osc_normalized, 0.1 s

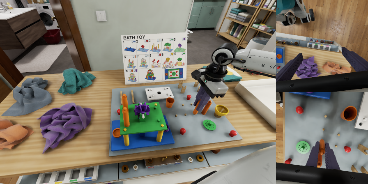R 375 -449 76, 0 0 -100, 96 -29 0, 18. L 330 329 355, 0 0 -100, 0 100 0, 128. Base. Head -24 43. Camera 146 -34 519, 67 -30 -68, -41 -91 0

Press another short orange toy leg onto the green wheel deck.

[0.011, 0.068, 0.095, 0.000, 0.000, 0.000, 1.00, 0.000, 0.000, 0.000, 0.000, 0.000, 0.000, -1.00, 0.000, 0.000, 0.000, 0.000, 0.000]
